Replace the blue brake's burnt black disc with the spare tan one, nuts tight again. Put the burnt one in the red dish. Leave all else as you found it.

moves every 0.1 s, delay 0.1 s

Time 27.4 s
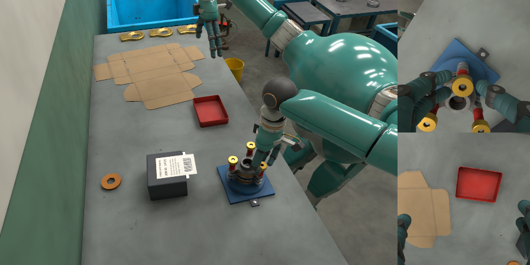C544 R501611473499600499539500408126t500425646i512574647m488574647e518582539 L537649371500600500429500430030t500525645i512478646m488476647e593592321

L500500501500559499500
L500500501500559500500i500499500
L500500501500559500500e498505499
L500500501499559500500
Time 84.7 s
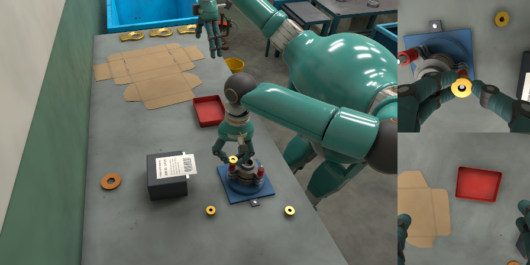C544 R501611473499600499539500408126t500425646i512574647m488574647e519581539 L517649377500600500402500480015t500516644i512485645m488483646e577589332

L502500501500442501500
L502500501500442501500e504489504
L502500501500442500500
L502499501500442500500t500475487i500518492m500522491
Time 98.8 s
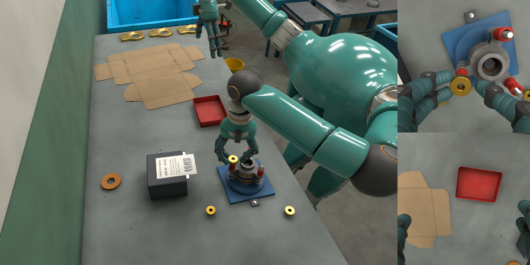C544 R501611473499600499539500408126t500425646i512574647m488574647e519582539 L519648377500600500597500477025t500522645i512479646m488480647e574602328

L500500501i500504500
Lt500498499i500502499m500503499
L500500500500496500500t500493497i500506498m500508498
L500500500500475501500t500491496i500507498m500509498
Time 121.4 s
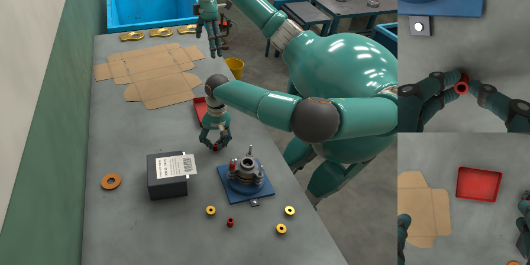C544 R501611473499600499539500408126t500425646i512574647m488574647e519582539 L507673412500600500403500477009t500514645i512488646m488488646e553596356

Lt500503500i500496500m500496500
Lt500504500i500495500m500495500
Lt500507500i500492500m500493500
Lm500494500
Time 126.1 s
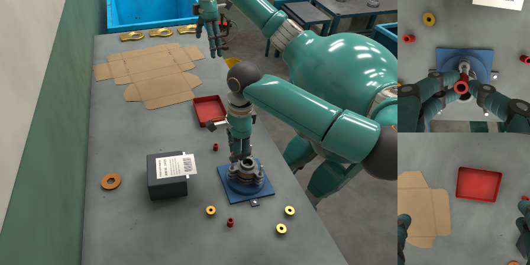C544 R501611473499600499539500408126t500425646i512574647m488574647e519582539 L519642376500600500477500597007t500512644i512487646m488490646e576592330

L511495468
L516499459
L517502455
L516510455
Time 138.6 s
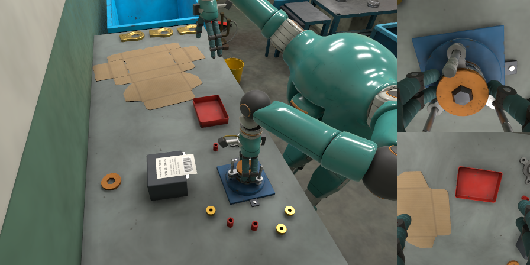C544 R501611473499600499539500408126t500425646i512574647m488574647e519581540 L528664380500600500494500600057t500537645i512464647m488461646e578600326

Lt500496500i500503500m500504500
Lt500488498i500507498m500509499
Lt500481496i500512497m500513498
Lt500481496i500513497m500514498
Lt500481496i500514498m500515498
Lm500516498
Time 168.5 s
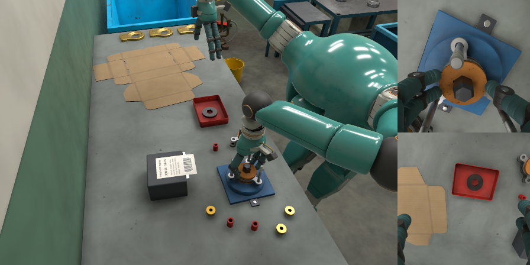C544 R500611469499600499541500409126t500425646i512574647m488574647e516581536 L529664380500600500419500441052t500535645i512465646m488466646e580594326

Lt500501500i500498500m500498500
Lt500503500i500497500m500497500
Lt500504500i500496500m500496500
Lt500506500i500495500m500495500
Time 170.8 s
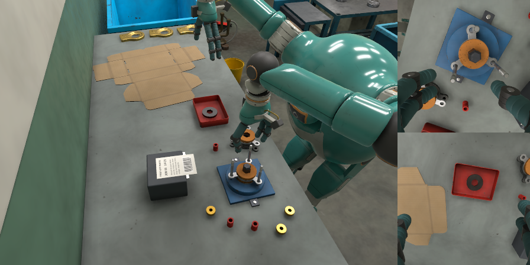C544 R500611469499600499541500409126t500425646i512574647m488574647e516582536 L530643389500600500419500442066t500542645i512459647m488459647e578584333

L506503550501502500500e478489529
L505509546
L504519539501501500500
L503530529501501501500
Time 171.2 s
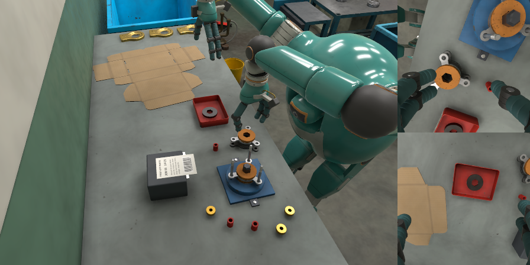C544 R500611469499600499541500409126t500425646i512574647m488574647e516581536 L533644411500600500417500444066t500542645i512459647m488459647e568580345

L502538518
L501535509
L501526503
L501515501
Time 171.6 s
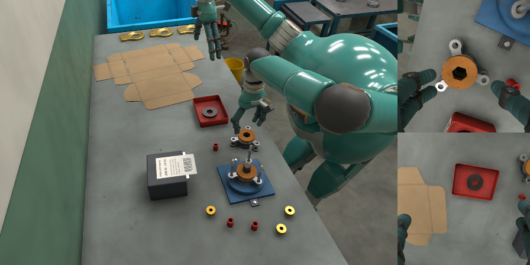C544 R500611469499600499541500409126t500425646i512574647m488574647e516581536 L534659420500600500417500445066t500542645i512459647m488459647e560585352

L500506500500501500500
hold
hold
hold
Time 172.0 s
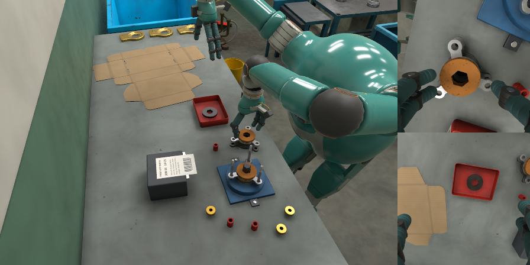C544 R500611469499600499541500409126t500425646i512574647m488574647e516581536 L534663420500600500416500445066t500542645i512459647m488459647e559587352

L502506499500498500500
L504511499500497500500
L503515500
L501516500t500496500i500504500m500504500
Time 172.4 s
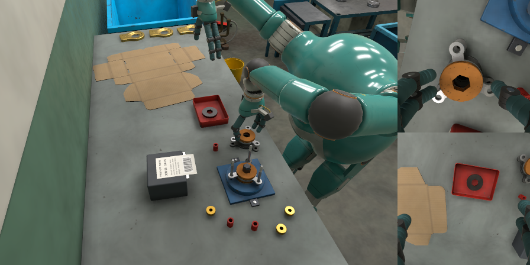C544 R500611469499600499541500409126t500425646i512574647m488574647e516581536 L535666420500600500418500443066t500542645i512459647m488459647e559588351

L500514500t500493500i500506500m500506500
L500510500t500495500i500504500m500504500
L500505500i500503500m500501500
Lt500501500i500505500m500499500
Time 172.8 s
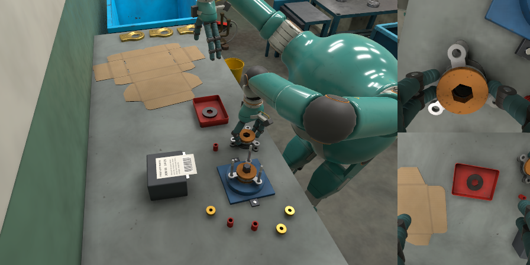C544 R500611469499600499541500409126t500425646i512574647m488574647e516581536 L535671420500600500418500443058t500538646i512463647m488462647e557591352

hold
Li500505500
Lt500495499m500504499
Lt500487498i500507499m500509499
Lt500481496i500512497m500514498
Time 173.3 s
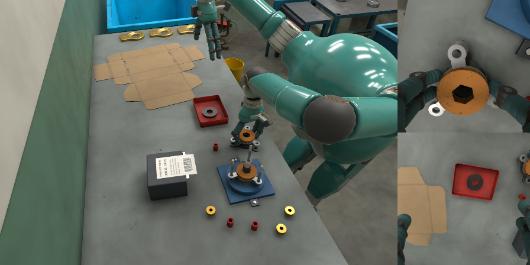C544 R500611469499600499541500409126t500425646i512574647m488574647e516581536 L535672420500600500418500443057t500539645i512467647m488462647e557592352

Lt500482496i500513497
L500500500t500481496i500515497m500516498
hold
hold
L500498500
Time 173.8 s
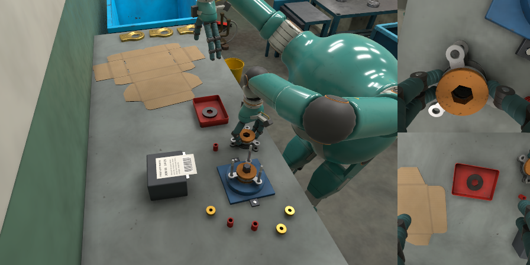C544 R500611469499600499541500409126t500425646i512574647m488574647e516581536 L535672420500600500418500443052t500535645i512468646m488464646e557592352

L500496500
L500491500
L499484499e505490500
L499472498e510483497
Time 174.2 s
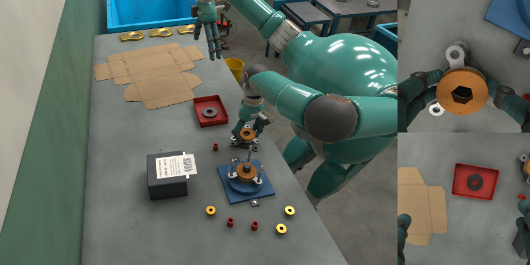C544 R500611469499600499541500409126t500425646i512574647m488574647e516581536 L535669420500600500418500443052t500535645i512468646m488464647e558591352

L500461496
L501456489
L500456482
L500466474500500499500
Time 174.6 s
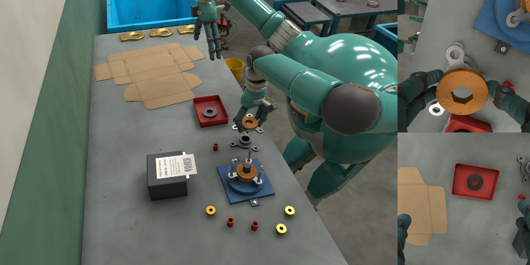C544 R500611469499600499541500409126t500425646i512574647m488574647e516581536 L535652416499600500418500443052t500535645i512468646m488464647e563583349

L500478466
L500490458
L501497452499501500500
L501500450e530506471
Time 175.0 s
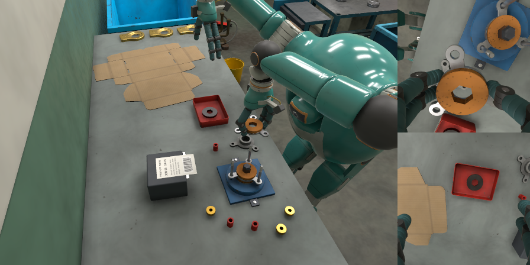C544 R500611469500600499541500409126t500425646i512574647m488574647e516581536 L535644400500600501417501444052t500535645i512468646m488464647e573582339

L501500451
L501500453
L500500457500501500500
L500499468
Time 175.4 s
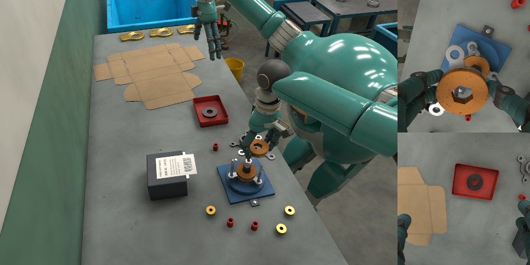C544 R500611469499600499541500409126t500425646i512574647m488574647e516581536 L535644379500600501417500444052t500535645i512468646m488464647e586586327

L500499479
L500499490
hold
L500499500499500500500
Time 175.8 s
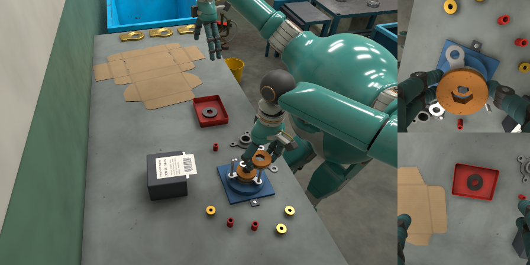C544 R500611469499600499541500409126t500425646i512574647m488574647e516581536 L535644371500600501416500445052t500535645i512468646m488464647e592588322

hold
L499500502
L496500506500501500500
L492500511501502500500
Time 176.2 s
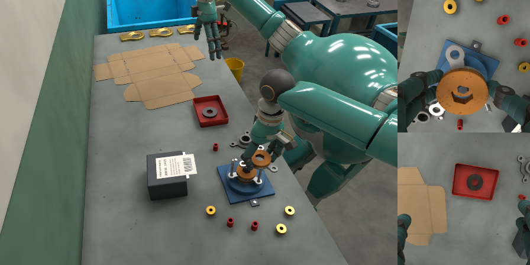C544 R500611469499600499541500409126t500425646i512574647m488574647e516581536 L535644371500600500416500445052t500535645i512468646m488464647e592588323

L489500515501503500500
L489502516500503501500
L492506512500502501500
L496508506
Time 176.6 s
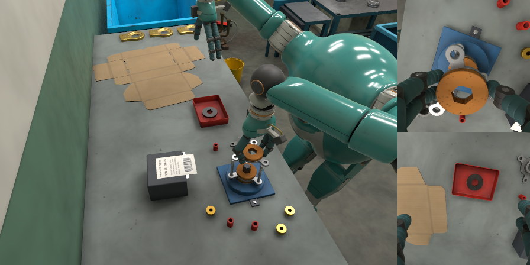C544 R500611469499600499541500409126t500425646i512574647m488574647e516581536 L531645378499600500414500449052t500535645i512468646m488464647e586588326

L499505502501501500500
hold
hold
L500502500e501497501
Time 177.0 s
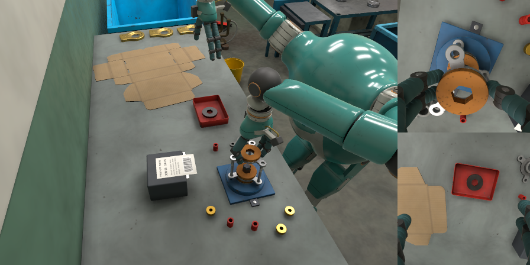C544 R500611469499600499541500409126t500425646i512574647m488574647e516581536 L530647378499600501414500450052t500535645i512468646m488464647e584589326

L499505500
L499505500
L500505500
L500503500
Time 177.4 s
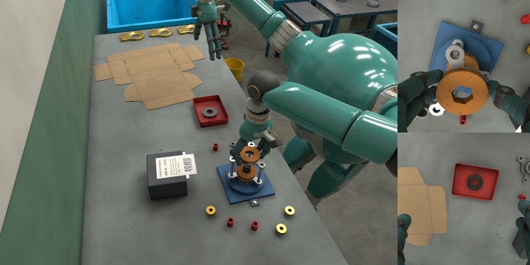C544 R500611469499600499541500409126t500425646i512574647m488574647e516581536 L530649378500600501414500450052t500535645i512468646m488464647e584588326

hold
hold
L500505500
L500512500
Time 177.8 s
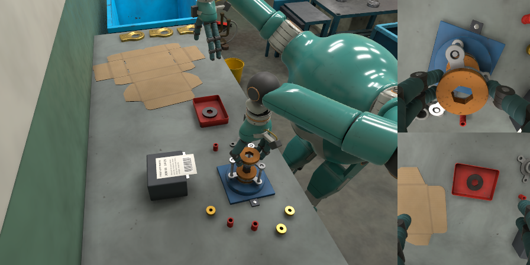C544 R500611469499600499541500409126t500425646i512574647m488574647e516581536 L530650378499600501414500450052t500535645i512468646m488464647e584589326

L500517500
L501518500
L500517500
L500516500
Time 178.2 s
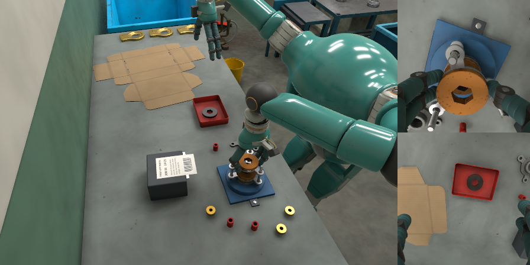C544 R500611469499600499541500409126t500425646i512574647m488574647e516581536 L530658378499600501414500450052t500535645i512468646m488464647e583592325

L500513500
L501509500
L500505500
L500501500
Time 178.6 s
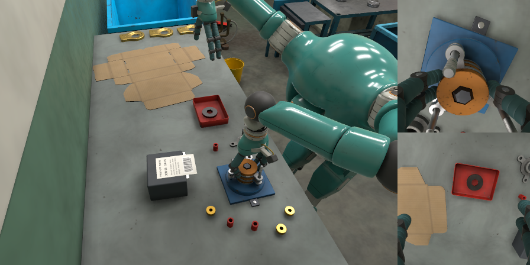C544 R500611469499600499541500409126t500425646i512574647m488574647e516581536 L530663378499600501414500450052t500535645i512468646m488464647e582595325

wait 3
Lt500491499i500507499m500508499
Lt500501500i500501500m500501500
Lt500501500i500498500m500498500
Lt500502500i500497500m500497500
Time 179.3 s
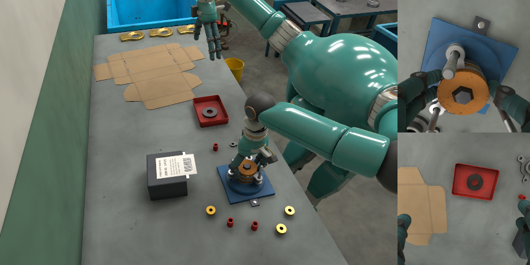C544 R500611469499600499541500409126t500425646i512574647m488574647e516581536 L530663378499600501414500450054t500537645i512468647m488463647e582595325

Lt500503500i500496500m500496500
Lt500505500i500493500m500495500
Lm500498500
Lt500502500i500495500
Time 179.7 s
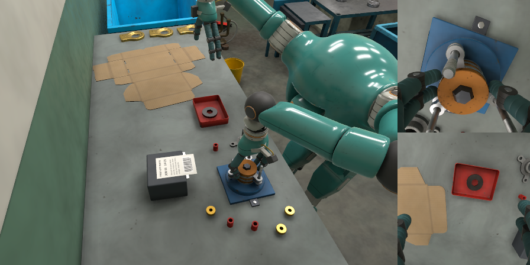C544 R500611469499600499541500409126t500425646i512574647m488574647e516581536 L530663378499600501414500450061t500540645i512464647m488460647e582595325

hold
hold
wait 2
L500496500
L500488500
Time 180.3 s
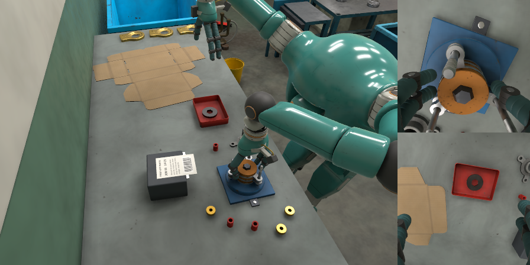C544 R500611469499600499541500409126t500425646i512574647m488574647e516581536 L530663378500600501414500450066t500542645i512459647m488459647e582595325

L500481500
L500477500
L500475500
L500474500e504487504
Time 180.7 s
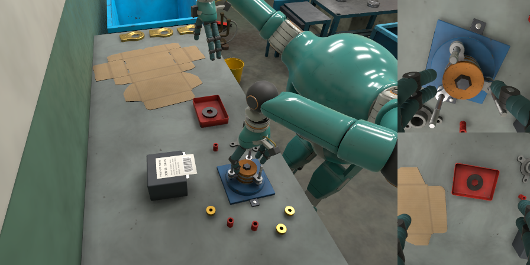C544 R500611469499600499541500409126t500425646i512574647m488574647e516581536 L530654378499600501414500450066t500542645i512459647m488459647e583592325

L500476502t500495500i500505500m500505500
L501479507
L501484517499499500500t500495500i500505500m500505500
L502492531499498500500t500495500i500505500m500505500
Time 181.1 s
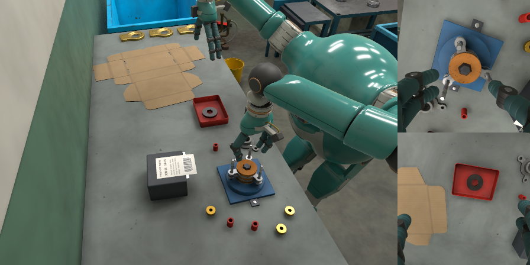C544 R500611469499600499541500409126t500425646i512574647m488574647e516582536 L530644381499600501414500449059t500538645i512463647m488462647e584587327

L503497542500497500500t500499500i500501500m500501500
L504500548500497500500t500495499i500504499m500504499
L504502551500497500500t500497500i500503500m500503500e474489531
L504506551500497499500t500494499i500505499m500505499e474489534
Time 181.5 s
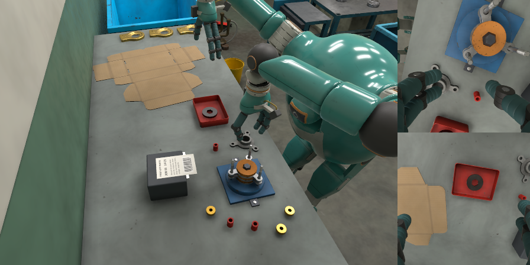C544 R500611469499600499541500409126t500425646i512574647m488574647e516582536 L532643399499600500416500446051t500535645i512466646m488466647e575583336

L503516545500497500500t500499500i500501500m500502500
L502528537500498500500
L502538527
L501542516
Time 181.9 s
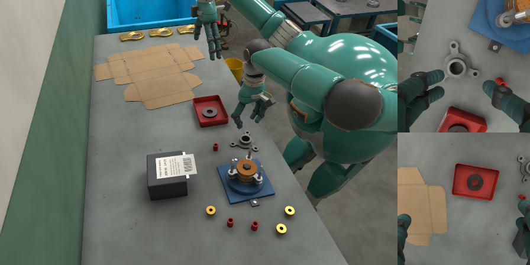C544 R500611469499600499541500409126t500425646i512574647m488574647e516581536 L533652418500600499418500443046t500532645i512468646m488468646e564581350

L501538507
L501527503
L500515501
L500506500
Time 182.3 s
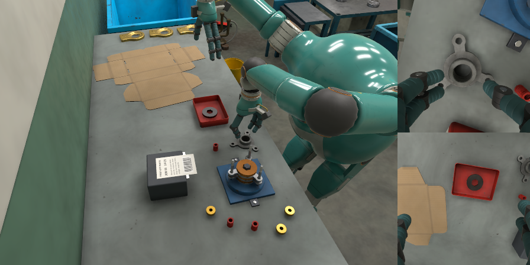C544 R500611469499600499541500409126t500425646i512574647m488574647e516581536 L533666421500600499418500443047t500532645i512468646m488468646e558588354

hold
L500500499500499500500
hold
L500500500
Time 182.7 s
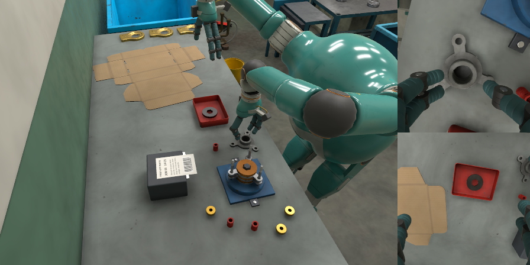C544 R500611469499600499541500409126t500425646i512574647m488574647e516581536 L533667421500600499418500442047t500532645i512468646m488468646e557589354

L501502499
L502505497501499500500
L502509496
L501511498500499501500
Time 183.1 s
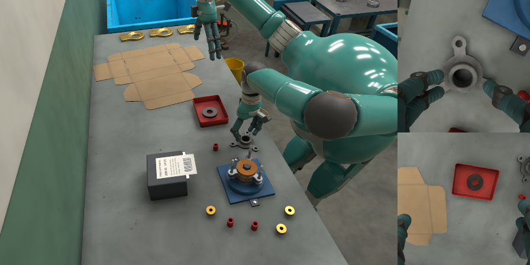C544 R500611469499600499541500409126t500425646i512574647m488574647e516581536 L534669420500600500419500441047t500532645i512468646m488468646e557590353

L500511500t500492500i500508500m500508500
L500509500t500489500i500511500m500512500e498502502
L500507500t500495500i500504500m500504500e499500502
L500503500t500495499i500504499m500504499
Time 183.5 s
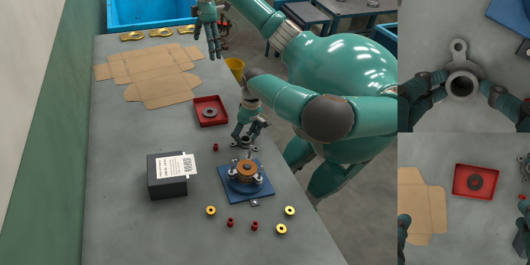C544 R500611469499600499541500409126t500425646i512574647m488574647e516581536 L534673420499600500419500441035t500526645i512474646m488474647e557592353

Lt500485494i500511496m500511496
Lt500474489i500519494m500520494
Lt500474488i500520493m500520493
Lt500472488i500522493m500522493
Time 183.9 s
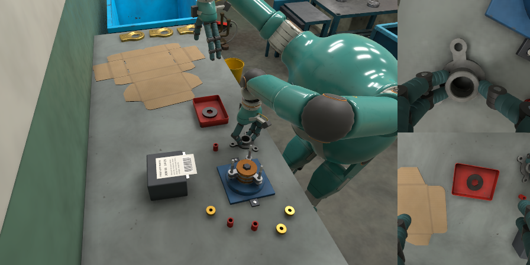C544 R500611469499600499541500409126t500425646i512574647m488574647e516582536 L534673420499600500419500441032t500525644i512475645m488475646e557591353

Lm500522493
L500496500
L500487500
L500473499500500500500
L500459498
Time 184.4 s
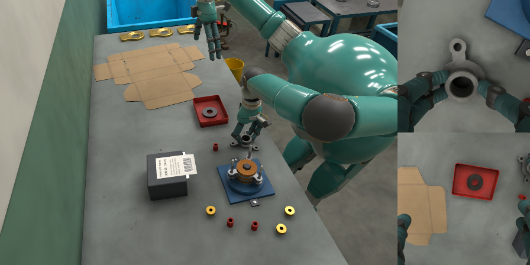C544 R500611469500600499541500409126t500425646i512574647m488574647e516582536 L534671420500600500419500441032t500524644i512475646m488475646e557591352

L500452494
L500450489
L500455481
L500464473
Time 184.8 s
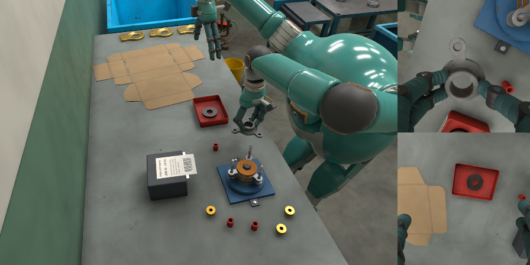C544 R500611469499600499541500409126t500425646i512574647m488574647e516581536 L534652417500600500419500441032t500524644i512475646m488475646e564582349

L501476464
L501489455499501500500e527501471
L501498449e529505470
L501500448
